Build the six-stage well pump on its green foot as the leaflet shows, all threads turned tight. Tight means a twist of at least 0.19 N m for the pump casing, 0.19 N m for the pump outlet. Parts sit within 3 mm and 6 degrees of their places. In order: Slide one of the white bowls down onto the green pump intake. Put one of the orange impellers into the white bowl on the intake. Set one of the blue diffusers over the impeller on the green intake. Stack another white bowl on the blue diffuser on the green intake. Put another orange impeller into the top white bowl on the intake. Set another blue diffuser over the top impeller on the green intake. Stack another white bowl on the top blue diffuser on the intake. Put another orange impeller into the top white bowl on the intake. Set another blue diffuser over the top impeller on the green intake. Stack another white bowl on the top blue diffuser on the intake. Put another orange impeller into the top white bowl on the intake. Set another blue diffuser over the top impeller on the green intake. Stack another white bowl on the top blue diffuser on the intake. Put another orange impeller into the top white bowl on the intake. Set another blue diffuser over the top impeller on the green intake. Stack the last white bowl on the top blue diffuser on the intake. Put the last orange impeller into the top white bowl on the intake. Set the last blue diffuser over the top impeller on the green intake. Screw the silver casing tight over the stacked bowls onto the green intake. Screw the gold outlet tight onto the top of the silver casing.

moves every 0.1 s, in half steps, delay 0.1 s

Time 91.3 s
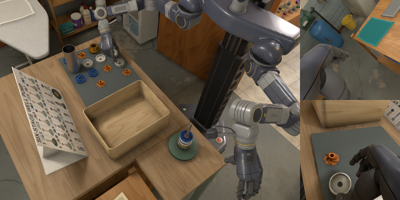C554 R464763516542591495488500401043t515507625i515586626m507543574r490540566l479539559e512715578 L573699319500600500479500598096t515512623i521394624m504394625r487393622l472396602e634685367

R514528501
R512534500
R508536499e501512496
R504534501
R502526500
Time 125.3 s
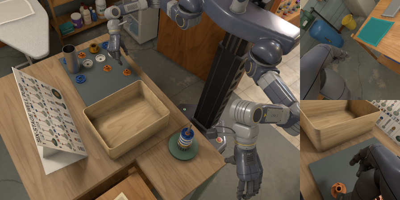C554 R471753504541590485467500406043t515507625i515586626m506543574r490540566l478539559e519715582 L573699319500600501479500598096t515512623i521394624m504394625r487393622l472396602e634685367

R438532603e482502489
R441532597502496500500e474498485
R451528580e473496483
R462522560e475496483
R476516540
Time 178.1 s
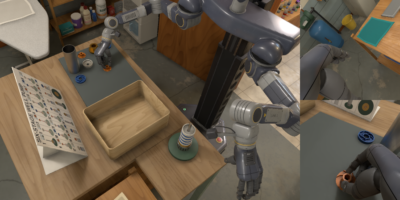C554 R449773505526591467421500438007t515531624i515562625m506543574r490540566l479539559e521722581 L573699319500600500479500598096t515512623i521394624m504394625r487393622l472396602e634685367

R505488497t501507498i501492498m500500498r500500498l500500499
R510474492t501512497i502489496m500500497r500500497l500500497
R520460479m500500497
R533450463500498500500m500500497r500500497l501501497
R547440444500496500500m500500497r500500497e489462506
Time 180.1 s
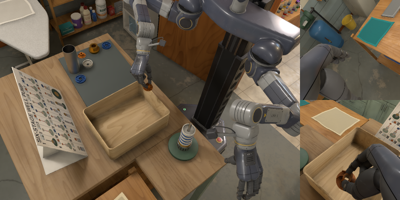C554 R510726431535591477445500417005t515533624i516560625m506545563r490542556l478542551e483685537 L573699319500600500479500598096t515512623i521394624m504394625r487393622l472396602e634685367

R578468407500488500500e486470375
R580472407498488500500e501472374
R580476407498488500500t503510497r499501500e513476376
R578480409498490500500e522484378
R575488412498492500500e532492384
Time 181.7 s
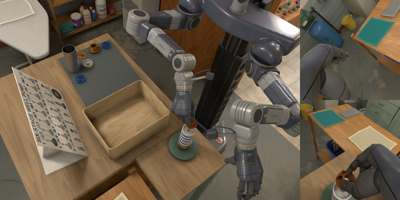C554 R549719383539590483458501409005t516533624i516560625m506545563r489543556l478542551e494678481 L574699319500600501479499598096t515512623i521394624m504394625r487393622l472396602e634685367

R499498506
hold
R499498506
hold
hold
hold
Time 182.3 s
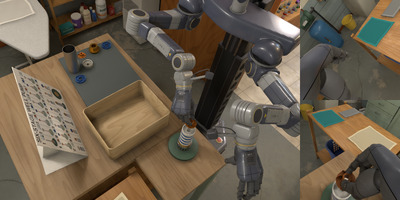C554 R549719384539590483458501409005t516533624i516560625m506545563r489543556l478542551e493678481 L574699319500600501479499598096t515512623i521394624m504394625r487393622l472396602e634685367

R501500504500506500500
R501500504500512500500
R503498507500514500500
R505498507500516502500
R503500507500514500500
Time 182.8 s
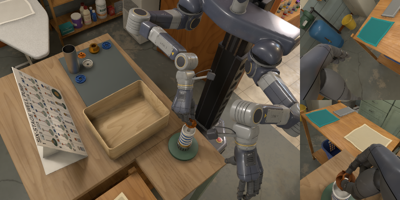C554 R549719384537590479450501413005t516533624i516560625m506545563r489543556l478542551e494676481 L574699319500600501479499598096t515512623i521394624m504394625r487393622l472396602e634685367

R501500506500510500500
R499506504
R501510504
R501514504
R499516504e500504498
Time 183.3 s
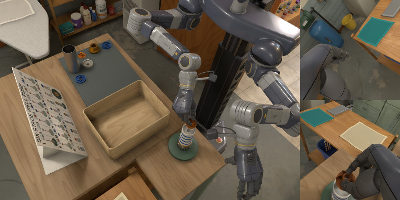C554 R550722385536591477445501416005t516533624i516560625m506545563r489543556l478542551e495675480 L574699319500600501479499598096t515512623i521394624m504394625r487393622l472396602e634685367

R500526502e498508498
R500536502e497516495
R501542504e497522493
R501542504e497522495
R502534502
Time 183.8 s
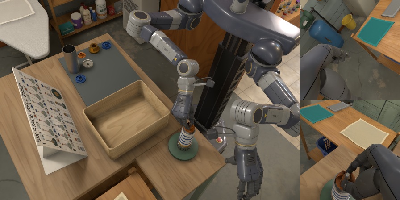C554 R550730385536591477445501416005t516533624i516560625m506545563r489543556l478542551e495678479 L574699319500600501479499598096t515512623i521394624m504394625r487393622l472396602e634685367

R499520504
R499508504
hold
hold
Rt501508498i501493498
R500496502t500503499i500498499
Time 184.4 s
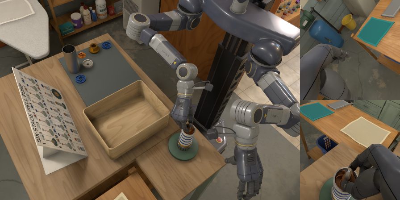C554 R550735385536591477445501416005t516533624i516560625m506545563r489543556l478542551e494681478 L574699319500600501479499598096t515512623i521394624m504394625r487393622l472396602e634685367

R499492504t500499500i500501500
R497488506t500498500i500502500
R488484510t500497500i500503500
R474480518500502500500t500496500i500504500
R455480532500504500500t500488500i500512500m500498503r500498504l501498503e478488543
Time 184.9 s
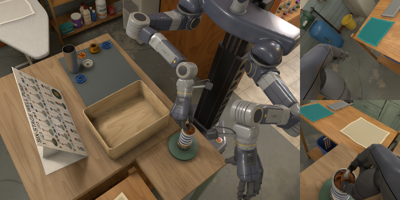C554 R548732385536591477445500416010t516530624i516563625m506545563r489543556l478542551e493680481 L574699319500600501479499598096t515512623i521394624m504394625r487393622l472396602e634685367

R438480548500504500500t500481500i500520500m500499504r500499503l501497504e470484566
R423482567498506500500t499482500i499519500m500498508r500498507l500499504e463490589
R413486584500508500500m500499507r500500504l500499502e464496605
R417492597500512500500m500500506r500500504l500500502e470496619
R424498606500514500500t500498500r500500502e477516624
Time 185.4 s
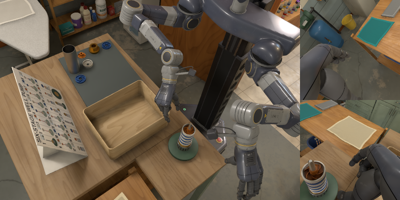C554 R528728402534591474440500420040t515509624i515586625m506543572r490541562l478540555e484677507 L573699319500600501479499598096t515512623i521394624m504394625r487393622l472396602e634685367

R429500609500516500500r500500502l501500502e485534627
R431504611500516500500m500500501r500500502e494554631
R434508614502516500500l501500502e508556632
R436510614502518500500r500499501e527544631
R438512615500518500500l500500502e547534633
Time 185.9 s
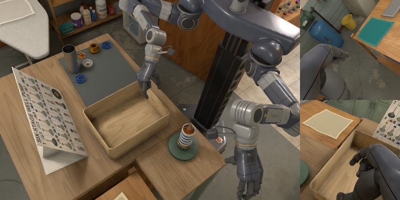C554 R510728429530590470429500429042t515507624i515586625m506543574r490541565l479539558e483686537 L574699319500600501479499598096t515512623i521394624m504394625r487393622l472396602e634685367

R440516615500516500500e565528634
R442518615500516500500e580530627
R442520615500518498500e593534615
R442522615500518498500e603534602
R442524615502518500500e605534582
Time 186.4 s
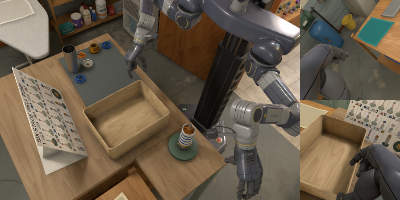C554 R493733460525590465418500442042t515507624i515586625m506543574r490540566l478539560e503695573 L574699319500600501479499598096t515512623i521394624m504394625r487393622l472396602e634685367

R443526613502516500500e602534564
R448526608502516500500e593542546
R461518578502512502500e561604511
R477512547500506502500e529638477
R484510534500504500500e516612468
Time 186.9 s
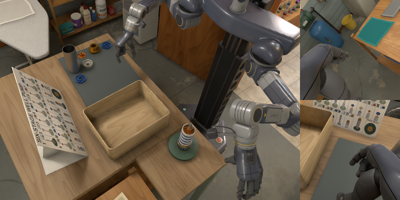C554 R478739489519590461411499455042t515507624i515586625m506543574r490540566l478539560e530720586 L574699320500600500479500598096t515512623i521394624m504394625r487393622l472396602e633685367

R486510532502504500500e512586466
R486508532502506500500e509572463
R486506532500506500500e508562465
R486508534500506500500e508552467
R471518560502508500500e515566454
